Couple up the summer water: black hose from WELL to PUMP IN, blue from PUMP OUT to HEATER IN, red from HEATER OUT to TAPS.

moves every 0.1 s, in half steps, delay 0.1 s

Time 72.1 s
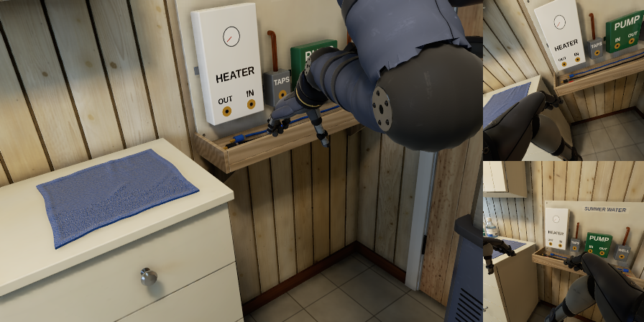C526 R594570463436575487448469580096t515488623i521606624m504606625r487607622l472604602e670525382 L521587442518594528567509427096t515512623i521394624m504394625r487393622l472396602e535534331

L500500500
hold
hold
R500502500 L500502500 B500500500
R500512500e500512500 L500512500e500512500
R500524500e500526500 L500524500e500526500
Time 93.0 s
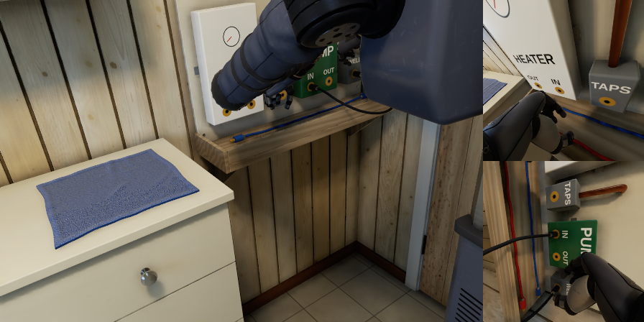C526 R581580564542574553416509554017t515524624i515569625m506543574r490540566l479539559e633582484 L514601533511592537598496483017t515476624i515431625m506457574r490460566l478460559e486560449

L455582536549458470500
L456584552544464480500
L465564553532476490500
L474536544522486495500
L483518531
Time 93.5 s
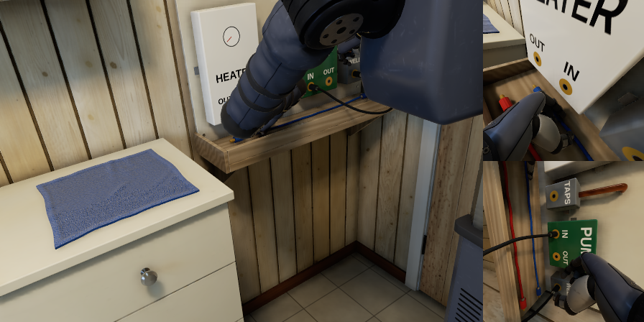C526 R581581564542574553416509554017t515524624i515569625m506543574r490540566l479539559e633582484 L503619545512569572597475508017t515476624i515431625m506457574r490460566l478460559e490573439

L489508518
L494506508
L502508499496502501500
L508504487487510504500
L516500478475520506500e482486504
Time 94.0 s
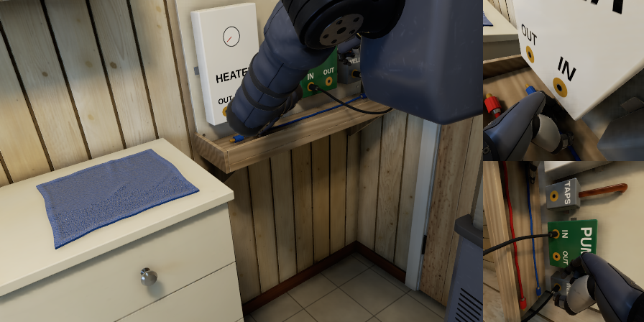C526 R581580564542574553416509554017t515524624i515569625m506543574r490540566l479539559e633582484 L501622548511568572597475508017t515476624i516431625m506457574r490460566l478460559e493573441

L518498471465526507500t500500501e473474509
L521498468461524504500i499500501e480474515
L519498469461512498500e495480516
L517488474459504496500i498499501e509478527
L507464481451508503500e517460545
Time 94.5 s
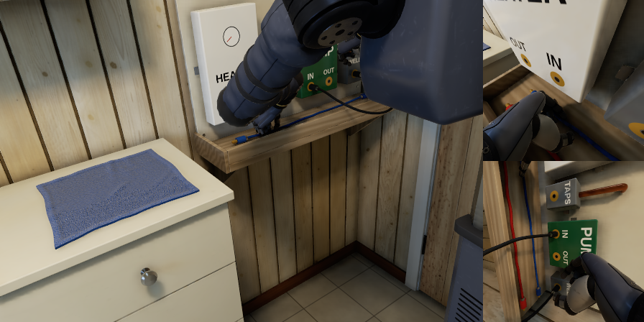C526 R581580564542574553416509554017t515524624i515569625m506543574r490540566l479539559e633582484 L506621539519587545598479499017t515476625i516432626m506457574r490460566l478460559e488568444

L493450485444518514500i499499500e520444555
L482462485445530526500e520446548
L477484480450540535500i501500499e517460534
L474494477453546538500e514470525
L476498476455546537500e512478519
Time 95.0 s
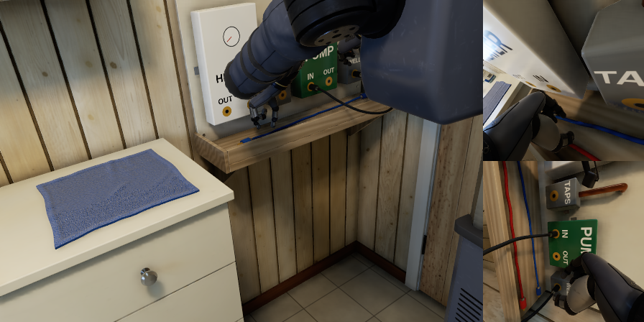C526 R581580564542574553416509554017t515524624i515569625m506543574r490540566l479539559e633582484 L503614532503600496598497481017t515476625i515431626m506457574r490460566l478460559e493556455

L476500476455546537500
L477502476455546537500
R500498500 L476502476455546537500
L477504476459542534500
L483502478467534527500
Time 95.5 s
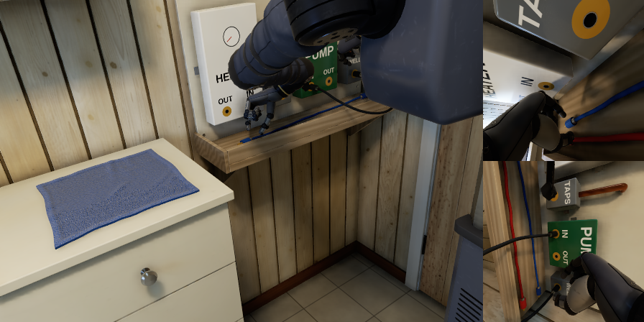C526 R581580564542574553416509554017t515524624i515569625m506543574r490540566l479539559e633582484 L494614524461585465579512440017t515476625i515431625m506457574r490460566l478460559e495552458

L486502483475526521500
L491500490483516514500
L496500495492508507500
hold
hold
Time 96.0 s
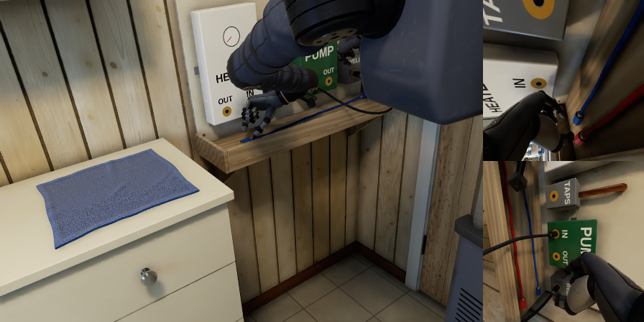C526 R581580564542574553416509554017t515524624i515569625m506543574r490540566l479539559e633582484 L491614521443572460566511426017t515476625i515431625m506457574r490460566l478460559e495552458

hold
hold
hold
R502500499
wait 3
L492516507494502496500
L485530513489502491500
L487538513491502492500
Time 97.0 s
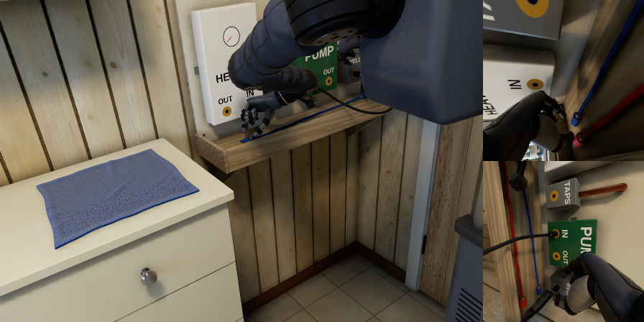C526 R582580564542574553416509554017t515524624i515569625m506543574r490540566l479539559e633582484 L490616522444572458566507425017t515476625i515431625m506457574r490460566l478460559e495553458

L493536511t500494499i500503500
L497526505i500504500
L501512502t500494500
R499498498 L500504500i500504500
Lt500497500i500504500
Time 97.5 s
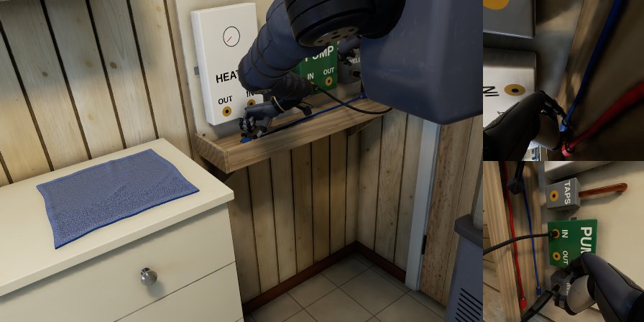C526 R582580564542574553416509554017t515524624i515569625m506543574r490540566l479539559e633582484 L489622524446572457565504424010t515470624i516434625m506457574r490460566l478460559e500555458

Lt500496500i500504500
Lt501497499i500502499
R500500500 Lt501490497i501509497m500500498r500499498l501500499
Lt502489497i502510497m500500497r500500497l501500497
Lt501492498i501508498m500500497r500500497
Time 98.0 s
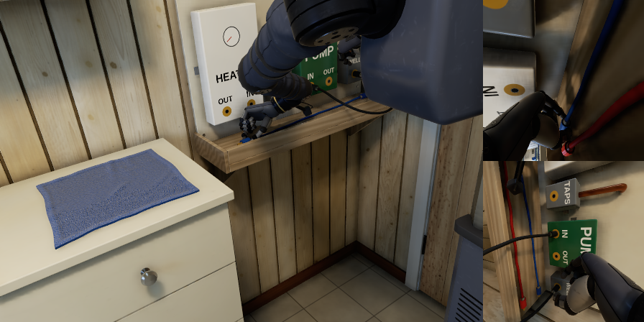C526 R582580564542574553416509554017t515524624i515569625m506543574r490540566l479539559e633582484 L489623524446572457565504424007t514468624i515437625m506456573r490460565l479460559e500555458

L494488494497504503500m500500497r500500497
L478456478493514511500m500500497r500500497l500500498e440474490
L460430460490522516500t501492498m500500497r500500497l500500498
L447426446488520516500t501490497i501509497m500500497r500500497l500499498
R482502491501504502500 L441436439490512514500t502488496i502512496m500500497r500499497l500499498
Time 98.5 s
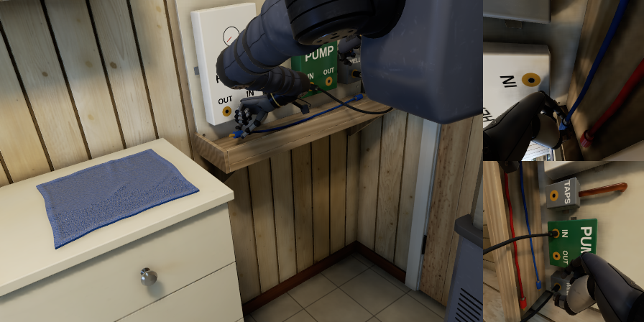C526 R582580564542574553416509554017t515524624i515569625m506543574r490540566l479539559e633582484 L483612518435565460556504417007t515468624i515437625m507456568r490460560l479460555e489551456

R443512479503512503500 L436446439494504513500t502486496i502513496m500500497l500499498
R405522467504522507500e427510488 L432454438494500513500t501484495i502515495m500500497r500499498l500499498e427466456
R388524460507526508500e431496501 L429458435495500510500t501482494i502517494m500500497l500499498e432464453
R393532463508524506500e448482515 L429456435495500510500t501481494i503518494m500499498r499499499e435464447
R408552469508524504500e458478520 L430456434495500512500r499499499e440466446
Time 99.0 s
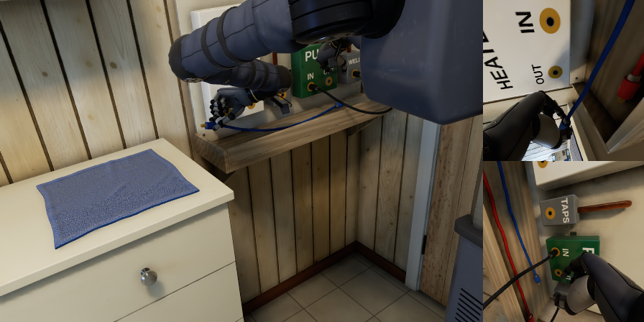C526 R562585557546574549426503567017t515524624i515569625m506543574r490540566l479539559e621583483 L464599502427555460552506415006t515467624i515437625m507456564r490459557l478458552e467542444

R424576478508522504500e458484512 L434456437495500512500m500499499e446466442
R439592488507520502500e453498492 L434456437495500512500e449466439
R450594495505514503500e453506479 L437458441495500510500t502482494r500498499e455468439
R465580503504508501500e465504482 L446468450496500508500e466474448
R482560508503504501500 L461476464498500507500
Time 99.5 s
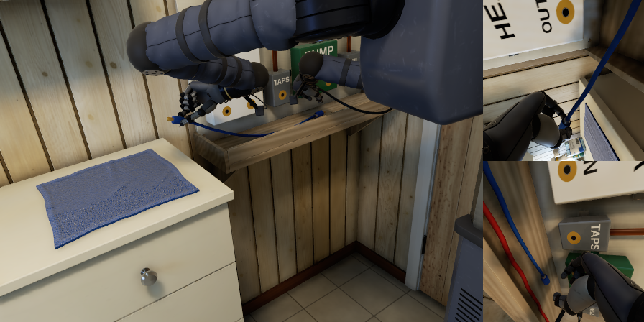C526 R544606553554572544439497579017t515524624i515569625m506543574r490540566l479539559e608580483 L446587485422546458551508414006t515467624i516437625m507455563r490457556l478458551e452533428

R492538509 L478484478
R498522507 L491490490499498503500
L497496497t501487496i502514496
Lt500493498i501508498
hold
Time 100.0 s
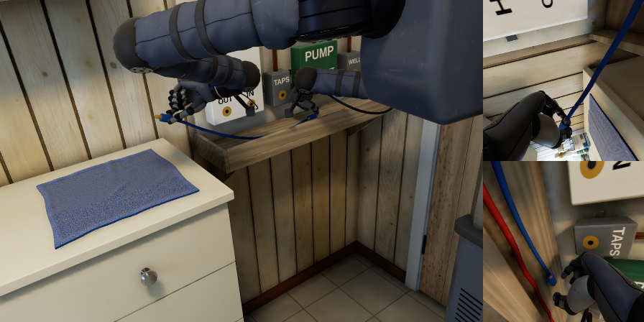C526 R543614555554572544440497580017t515524624i515569625m506543574r490540566l479539559e605580482 L442584481421544457551508414006t515467624i516437625m507455563r490457556l478458551e449530422

hold
hold
R497512518500496500500
R495524531500492500500
R495536525500494500500
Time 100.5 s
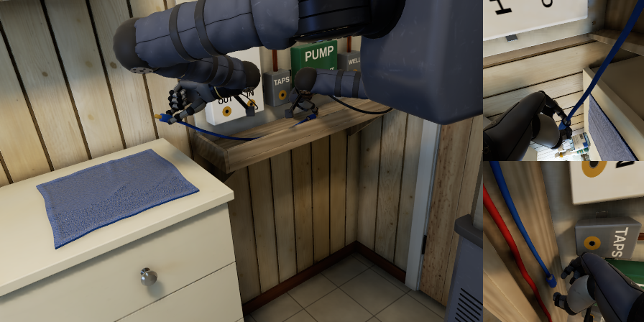C526 R542615557553572545438497578017t515524624i515569625m506543574r490540566l479539559e605580482 L442584481421544457551508414007t515468624i515437625m507455563r490457556l478458551e449530422

R499542511500496500500t500503500i500497500
R501532502i500496500 L500498500
R500514500t500503500
R499504498t500503500i500496500
Ri500496500
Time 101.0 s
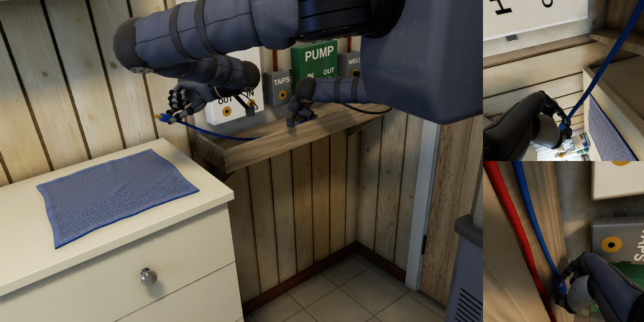C526 R542623560552572546436497577012t515527624i515566625m506543574r490540566l479539559e603579482 L442584481421544457551508414007t515468624i515437625m507455563r490457556l478458551e449530422

Rt500503500i500496500
Ri500496500
R502496499t500501500i499500500 L501500497500502500500
R505472488t501505499i501494498m500500499r500500499 L510500484499504498500
R507444475t501512497i502488496m500500497r500500497l500500498 L519500469499508498500
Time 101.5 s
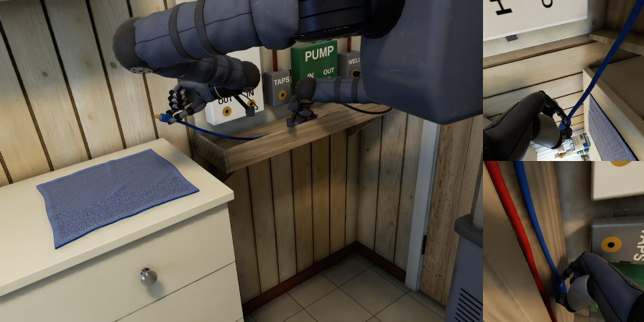C526 R542622559552572546436497577009t515529624i515563626m506543574r490540566l479539559e604579482 L442584480420544458550508414007t515468624i515437625m507455563r490457556l478458551e449530422

R514416460502498499500t501516495i503483494l501500497 L526500452499510496500
R524400450504496499500t501518494i503483494m500500497r500500497 L534500443499512496500
R539400445502494493500m500500497r500500497l501501497e549506507 L537500444496514495500e488494468
R556408446500490485500t502519494i503482493m500500497 L541502451494514494500e490492474
R570418450500480481500t502518494m500500497r500500497l500500498 L549502463491520490500i501509497e493494479
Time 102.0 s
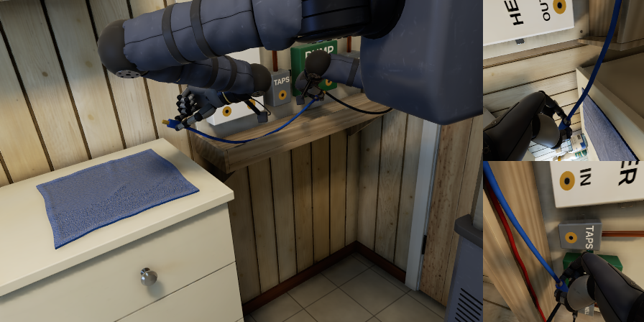C526 R548599548552569550433497574006t515531624i516561625m506544570r490540562l479539556e613582482 L450584468418546466540505409007t515468624i515437625m507455563r490457556l478458551e446529414

R580430455497470478500m500500497r500500497l500500498 L562506478488530489500e496498487
R579456472493456477500 L578512502486544488500i501508498e502498506
R573484493491444478500m500500497r500501497l500501498 L591518529482554489500e507500527
R563504513491438478500 L593520554480558490500i501509498e514496544
R551510528491438480500 L592520569479558492500t501489497i502511497e517494551
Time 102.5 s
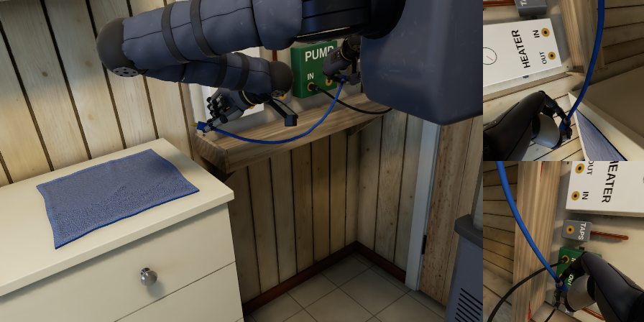C526 R567586541542563566411514543006t515531624i516561625m507544565r490541558l479540553e638580486 L469588469415551491504489401007t515468624i515437625m507455563r490457556l478458551e445528413

R539512538492440482500m500501498r500501499l500501499 L588520577478556497500t501487496i502513496e522490562
R531512543494442481500 L581518583477554499500t501485495i503515495e527490565
R526514548494444483500 L576518587477552499500t501484495i503517494e528486560
R521518552494446483500r499501499l500501499 L571518591479552499500t501482494i503519493e531482557
R514520556495450485500 L559520599479550499500e530474553
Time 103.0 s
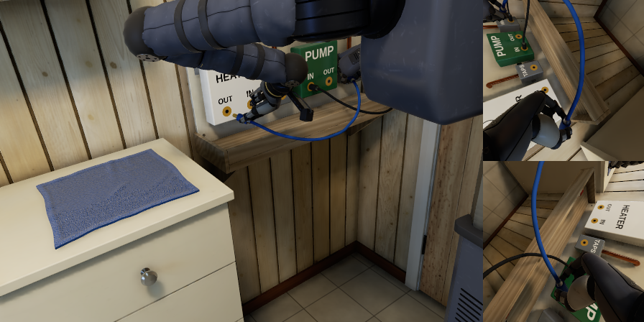C526 R575590552514562577406533491007t516531624i516561625m507545563r490542557l478541551e662566490 L492593491419554522456469415006t515467624i516437625m507455562r490457556l478458551e452526430

R505524561496456487500 L544520605480546496500e530472549
R492528568495462491500 L524522612481540493500
R482532569495468491500 L505522614483534493500
R479528557498476492500 L496516600487526494500
R482520542498482494500 L495512575490520495500
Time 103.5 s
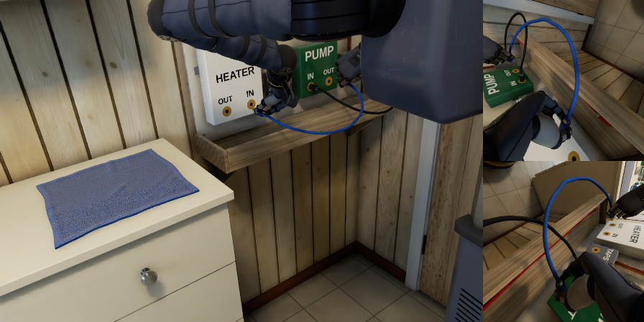C526 R574597569493565576419541458007t516531624i516561625m507545563r489542556l478542551e660557497 L501599520432562540429458444006t515467624i515437625m507455562r490457556l478458551e461521443

R492512526499488498500 L496508545494512496500
R496506514499494498500 L498502526497506497500
L499500511499504498500t501485495i503516494
L499498503t500491497i502510497
Lt499493498i501508498
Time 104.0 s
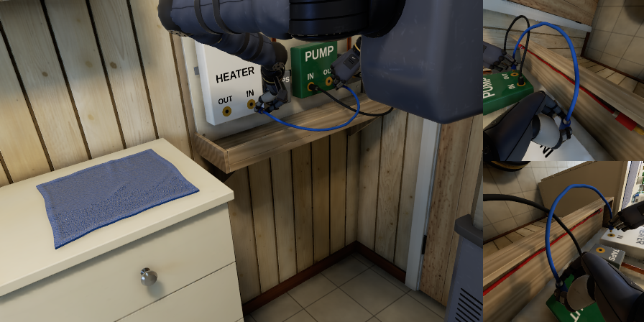C526 R571600574489566575423542452007t516531624i516561625m507545563r489542556l478542551e653557501 L501601530437565543423458452006t515467624i515437625m507455562r490457556l478458551e465519448

hold
R500500500 L499498503t499493498
R494502508 L495496510
R488502516 L492494520
R488502514
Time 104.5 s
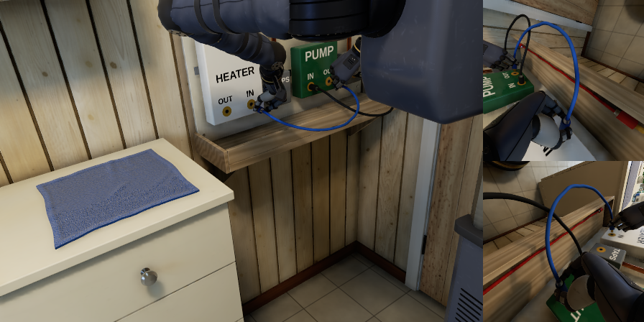C526 R571600575489566575423542452007t516531624i516561625m507545563r489542556l478542551e652557501 L500600531438565543423458452007t515467624i515436625m507455562r490457556l478458551e465519448

R492500509 L497498505
R496496506 L499498503
R497494505497498499500 L497498505
R497494503495498497500 L496498506498502501500
R495492504494498496500 L496498508495502497500
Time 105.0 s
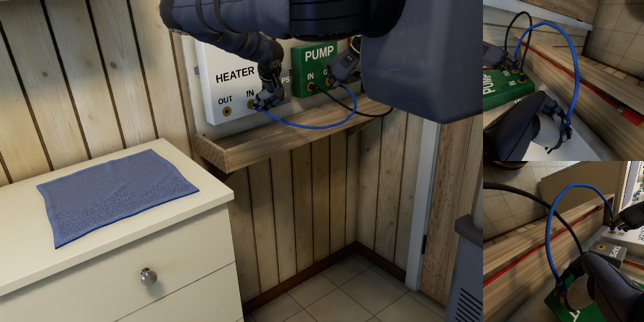C526 R569600577489567574424542451007t516531624i516561625m507545563r489542556l478542551e648556503 L499600533437565543423458452007t515467624i515436625m507455562r490457556l478458551e466519449

R495492504494500494500 L494496508492502494500e507482508
R497492503492500496500e487494506 L496492506489502493500e509476508
R499494503495500497500 L495492504492500494500i502510497
Lt498491497i502512496
L497500503t498489496i502514495
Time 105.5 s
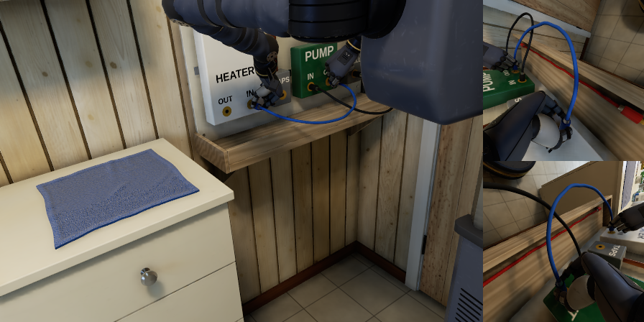C526 R569599578491571570425542448007t517531624i516561625m507545563r489542556l478542551e645555505 L499599534441571539421458456007t515467624i515437625m507455562r490457556l478458551e468515450

Lt499486496i503516495
Rt499518494r500501500 Lt499484495i503517494
Lt499482494i503519493
hold
R497500503t500527489i504472487 L497500503t501473489i505528488
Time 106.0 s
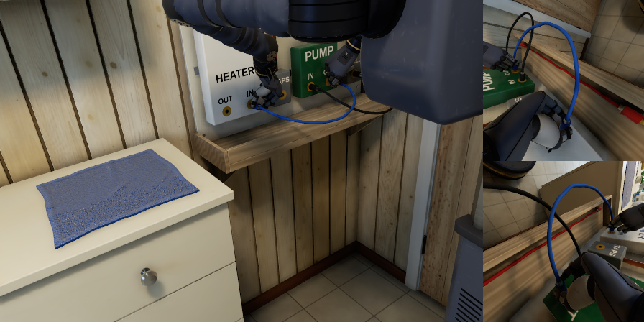C526 R569599578491571570426542448007t517531624i516561625m507545563r490543556l478542551e645554505 L499599534441571539421458456006t515467624i516438625m507455562r490457556l478458551e468515450

R496498508t501530487i505470485 L494500506t502470487i506530486
R497498509t501531487i505469485 L490498509t501470487i506531485
R495498512t501530487 L489498510
R495498516 L485498513
R493496519 L484500516
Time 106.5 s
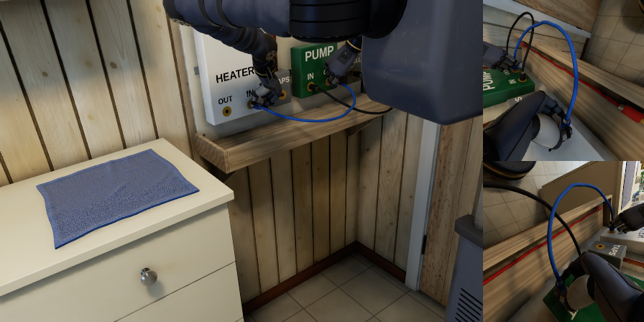C526 R568599578491571570426542448006t517532623i516561625m507545563r490543556l478542551e644554505 L498599535441571539421458456005t516466624i516438625m507455562r490457556l478458551e468515450

hold
R496500508 L494500506
R497498505 L495500504
hold
hold
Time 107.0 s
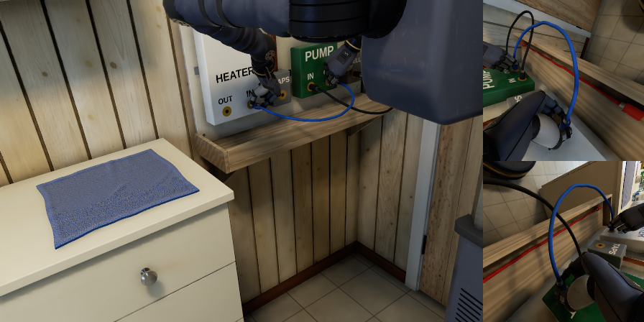C526 R568599579491571570426542448006t516532623i516561625m507545563r490543556l478542551e643554505 L497599536441571539421458456005t515466624i516438625m507455562r490457556l478458551e468515450

R499498504t500521492i504476490 L497500503t501478492i504523491
R501498502t500506498i501493498 L496500501t500494498i501507498
R501498502t500499500i500501500 L497500499t500501500i499499500
R502500499503498501500t500498500i500502500 L503502495503502501500t499502500i496498500
R506504494516494512500t500497500i500503500 L505506490516506510500t500503500i499498500
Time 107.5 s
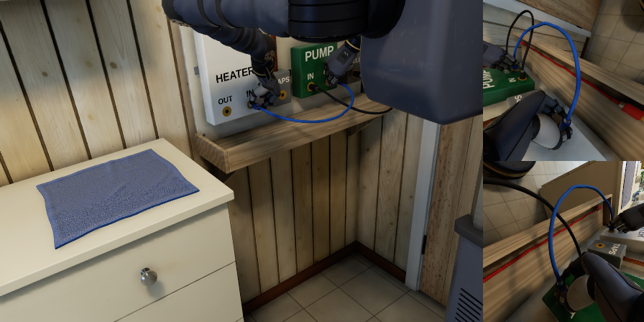C526 R568598579491571570426542448008t516531623i516563626m507545563r490543556l478542551e644554505 L497599535441571539421458456008t516468624i517435625m507455562r490457556l478458551e468515450

R510508486532488521500 L507510483531512519500t500502500
R515512481540484527500 L512510479540516525500i500500499
R514512479543480528500t499499501i499498500m500499505r500498505l501498504 L515508481545518528500i498501500m500501505r500502505l500502504
R510510486532486521500t499502501i499499500m500499511r500497510l501497509 L510506486534514521500t499497501i498499500m499501512r500503510l501503508
Rt499503501 L504502494i499498500l501502508
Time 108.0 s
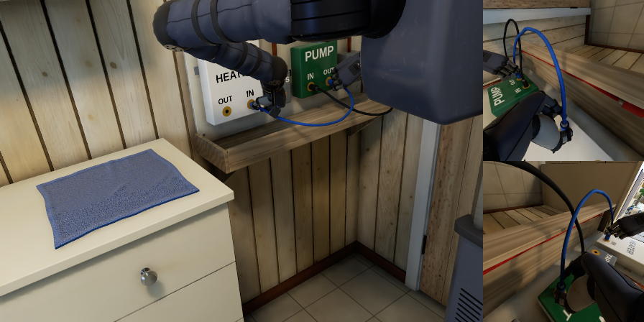C526 R570600576470543585424542451011t516528624i515565626m507544565r490542559l478541553e658561496 L500600532437544564423458452010t515470624i516434625m507456565r490458558l478460553e462525444

Rt499504500 L501500502505502503500t500497500
Rt500505500 Li501506499m500500501l500500501
R499500498t500503499i501494499 L500500500500500500500t501495498i501510498m500500498r500500498l500500498
Rt500500501i500498500 Lm500500497r500500497
Rt500501500i500498500 Li500505499m500500497r500500497l501500497
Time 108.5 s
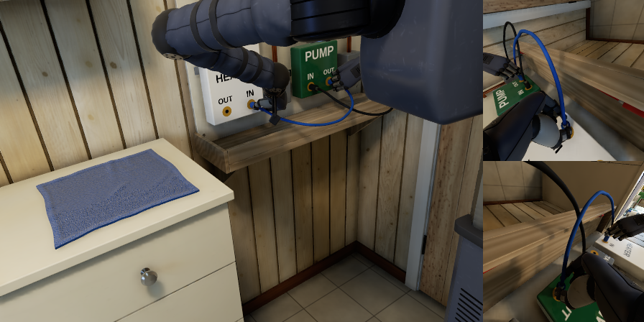C526 R570600576468540586423542452005t515533624i515563625m507544574r490540566l479539560e660562494 L500600532437540566423458452003t515466624i516439624m506456573r490460565l478461558e462529443

Rt501507498i501494498m500500499r500500499l500500499 Lt500497499m500500497r500500497
Rt500501500i500499500 Lt500497499i500505499m500500497r500500497l501499498
Rt500502499i500498499m500500501r501500500l501500500 Lt500495499i501506499m500500497l501499498
R499498503t500506498i501494498m500500499r500500499l501500499 L496498501t500494498i501507498m500500497r500500497l500499498
R498496507t500508498i501492498m500500497r500500497l501500497 L495496504t500493498i501507498m500500497l500500498
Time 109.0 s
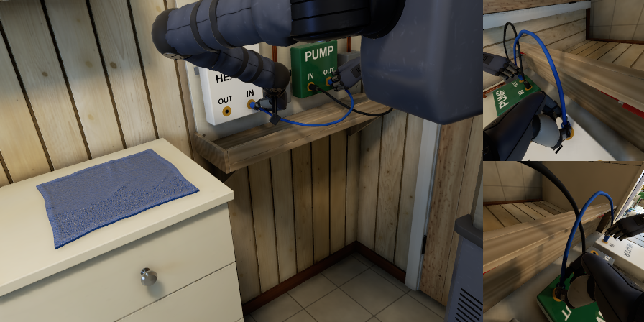C526 R570600576468540586423542452002t515535624i516561625m507543574r490540565l479539559e660562494 L500600532437540566423458452001t516464623i516440624m506456568r490460560l479460555e462529443

R496494514t500508498i501492498 L489494510t500493498i501508498m500500497r500499497l500500498
R492494521t500508498i501491498m500500497r500500497 L482494516t500492498i501509497m500500497l500499498
R490492533t500509497i502489497m500500497r500500497l500500498 L476496523t500490497i501511496m500499498r500499498
R487492544t500510496i502488496m500500497l500500498 L469498529m500499498r500499499l500499499
R486492549t499510496i502487495m500500497r500500497l500501498 L466500532t500490497r500499499l500499499
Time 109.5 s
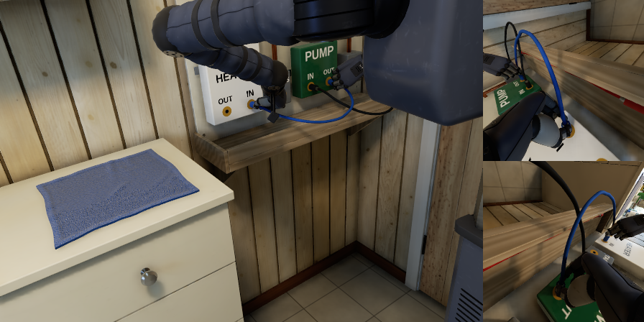C526 R570599577468541585424542451000t517538623i516561625m507544569r490540561l479539555e658562495 L499599533438540567422458453000t516463623i516441624m506456564r490459557l478459552e462528443

R483494545 L464500533i502510497
R486496540i501487496m500500497r500501498l501501498 L464500531
R488496540
R490498528 L477502520
R495500512m500501498r500501498l500501499 L489504510e501496502
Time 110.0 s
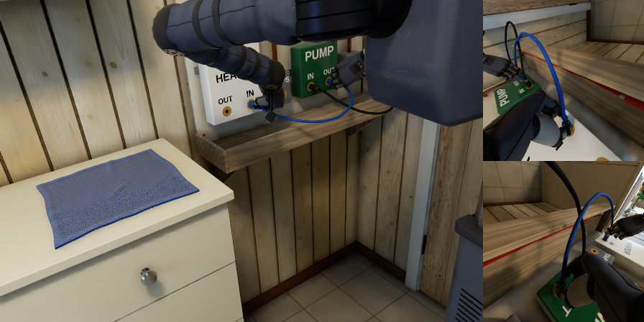C526 R569599578467542585424542450000t517538623i517560624m507544565r490541558l479540552e655562496 L499599533438541567422458454000t518462623i517440624m506455563r490458556l478458551e462528443

R498502501 L496504501
R501502491 L504504494
R503502489r499501499l500501499 L506502492
Rt500510497i501491497
Rt501513496i502490496r500502499 L505500496t501490496i501511496r499499499
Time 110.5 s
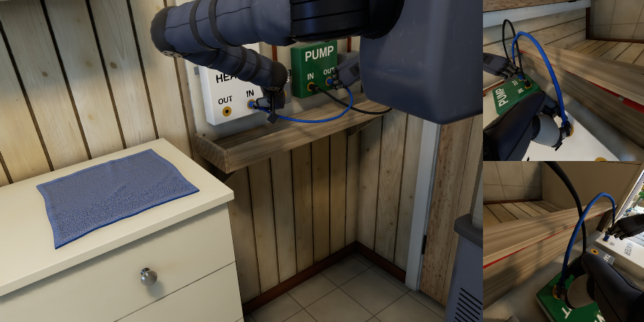C526 R569599577468540586423542451001t515536624i516558624m507545563r490542556l479542551e659562495 L499599533437540566423458452000t515463623i516440624m506455563r490458556l478458551e461528443

R502500493
Rr500501500
R503500495t501510497i501492498m500500501r500500501l500499501 Lt501493498i501508498m500500502r500500501l500501501
R501500496t501500499i500501500m500498504r499500503l501498503 L503500497t500502500i501500500m500501505r500501504l500500503
R499500498t500491501i499508501m500497507r500499506l501498504 L502500499t500510501i499492501m500501510r500502508l501502507
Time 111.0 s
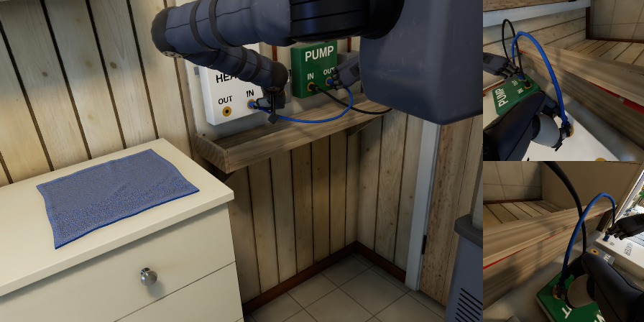C526 R569599577468540586423542452001t515536624i516559625m507545563r490543556l478542551e659562494 L499599533436540566423458451000t515463623i516441624m506455563r490457556l478459552e462528443

R497498499t500489501i499510501m499499506r500497508l501498507 L500498500t500512501i499490501m500501506r500501505l501501504
R493474473487504500500t500490501i499509501m499500504r500498506 L504482486494496487500t500510501
R487442433467508502500t500501500i499499500m499501505r500499505l500499504 L509460463484488471500t500499500i499500500m500500504r500501504l501501503
R475432409448512502500t500508500i500494500r500500502l500500502 L500460448476484457500t500492500i500505500
R466446406432516499500i500494500m500501503 L484478444468482447500t500493500
